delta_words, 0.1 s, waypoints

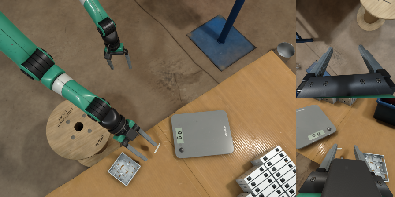R -2 905 133, 65 63 -43, -55 -1 -83, 51. L -137 1103 571, 16 95 -27, -98 17 3, 80. Base. Camera 1706, 0 94 34, 100 0 0

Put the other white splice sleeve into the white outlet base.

R right 26 down 11 away 18 tipaway 1 ccw 5 L up 1 tipaway 0 B500501500
